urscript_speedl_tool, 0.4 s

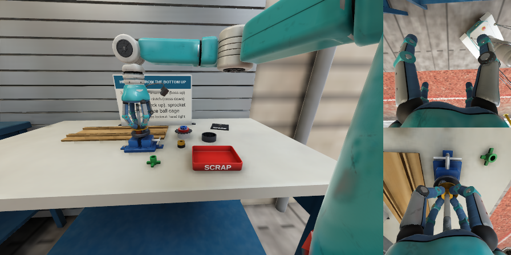R -172 125 408, 0 100 0, -64 0 -77, 17, tips 0 -15 122, 15 0 122, 0 16 122, -16 0 122. L -456 82 4, 0 100 0, 70 0 72, 126, tips 0 73 123, 73 0 123, 0 -73 123, -73 0 123. Base. Head -46 18. Camera 212, 0 32 95, 100 0 0

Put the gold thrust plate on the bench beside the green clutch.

speedl(in_tool([0.000, 0.000, -0.078, 0.00, 0.00, 0.00]), a=5) # right
rq_move(251) # right
set_thumb([0.000, 0.003, -0.001]) # right
set_index([0.000, 0.000, 0.000]) # right
set_middle([0.000, 0.000, 0.000]) # right
set_ring([0.000, 0.000, 0.000]) # right
speedl(in_tool([0.000, 0.000, 0.000, 0.00, 0.00, 0.00]), a=5) # left
rq_move(0) # left
set_thumb([0.000, 0.000, 0.000]) # left
set_index([0.000, 0.000, 0.000]) # left
set_middle([0.000, 0.000, 0.000]) # left
set_ring([0.000, 0.000, 0.000]) # left
set_base([0.000, 0.000, 0.000])
set_head([0.00, 0.00])
